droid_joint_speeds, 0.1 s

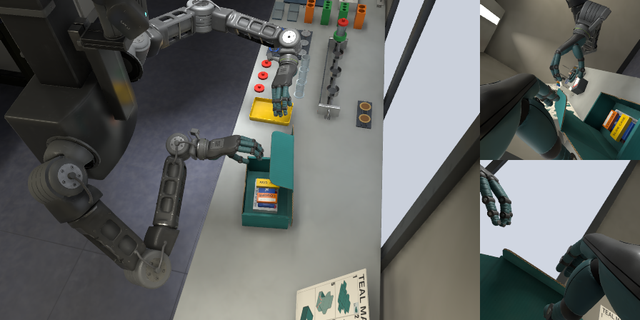R joints 36 21 -77 128 -45 -88 69, 457 34 263, 78 6 -62, 62 6 78, 54, tips 15 12 124, 21 81 126, 4 81 126, -12 82 121. L joints 63 66 -65 91 144 -68 -103, 529 240 271, 26 -51 -82, 29 85 -44, 96, tips 15 12 123, 21 -106 124, 4 -106 125, -13 -106 122. Torso joints 359. Base. Camera 556 -632 1178, -12 57 -81, 98 17 -2

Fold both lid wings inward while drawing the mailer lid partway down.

[0.12, 0.40, 0.09, 0.16, 0.37, 0.49, -0.02, 0.41, -0.002, -0.037, -0.001, 0.001, 0.038, 0.000, 0.005, 0.041, 0.000, 0.000, 0.038, -0.008, 0.01, -0.07, -0.01, -0.03, -0.03, 0.03, 0.03, 0.00, 0.000, 0.000, 0.000, 0.000, 0.000, 0.000, 0.000, 0.000, 0.000, 0.000, 0.000, 0.000, 0.001, 0.000, 0.000, 0.00]
